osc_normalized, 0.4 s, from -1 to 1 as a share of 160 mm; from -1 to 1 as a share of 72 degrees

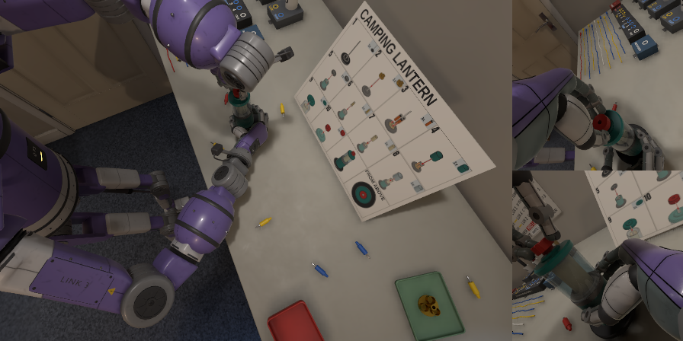R 521 -6 53, -1 95 -33, 100 1 0, 50, tips 15 13 125, 25 78 125, 7 78 125, -10 43 56. L 521 1 160, 0 1 -100, 22 -98 -1, 25, tips 14 -25 124, 24 -65 125, 7 -65 125, -10 -43 56. Base. Camera 457 -393 681, 5 32 -94, 93 -37 -8

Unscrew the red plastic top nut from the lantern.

[0.000, 0.000, 0.000, 0.000, 0.000, 0.000, 0.28, 0.006, 0.018, -0.012, 0.000, 0.000, 0.000, -0.003, -0.007, 0.000, 0.000, 0.000, 0.000, 0.001, 0.001, -0.004, 0.000, 0.000, -0.170, 0.34, 0.006, -0.002, 0.000, -0.001, -0.012, 0.000, 0.000, -0.013, 0.000, 0.000, 0.013, 0.050, 0.000, 0.000, 0.000]
